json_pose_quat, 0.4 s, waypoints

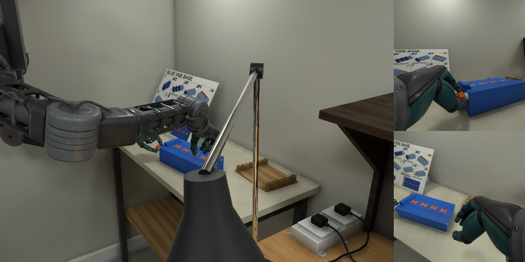R 609 -185 144, -14 35 -93, 93 36 0, 20, tips 15 29 124, 24 64 125, 6 64 125, -10 40 66. L 532 102 55, 66 -40 -63, -75 -33 -57, 8, tips 15 -29 124, 15 -61 126, 7 -44 69, -10 -40 61. Base. Camera 271 -1179 595, 29 89 -34, 95 -31 0
{"right": {"position": [0.609, -0.185, 0.144], "rotation": [0.159, -0.554, -0.810, -0.108], "gripper": 0.020, "thumb": [0.015, 0.029, 0.124], "index": [0.024, 0.064, 0.125], "middle": [0.006, 0.064, 0.125], "ring": [-0.010, 0.040, 0.066]}, "left": {"position": [0.532, 0.102, 0.055], "rotation": [0.062, -0.697, 0.575, -0.424], "gripper": 0.008, "thumb": [0.015, -0.029, 0.124], "index": [0.015, -0.061, 0.126], "middle": [0.007, -0.044, 0.069], "ring": [-0.010, -0.040, 0.061]}, "base": [0.000, 0.000, 0.000]}

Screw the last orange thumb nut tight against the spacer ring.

{"right": {"position": [0.609, -0.184, 0.144], "gripper": 0.021}, "left": {"position": [0.534, 0.104, 0.055], "rotation": [0.011, -0.722, 0.566, -0.399], "gripper": 0.015, "thumb": [0.015, -0.024, 0.124], "index": [0.015, -0.064, 0.125], "middle": [0.007, -0.044, 0.070], "ring": [-0.010, -0.040, 0.062]}}
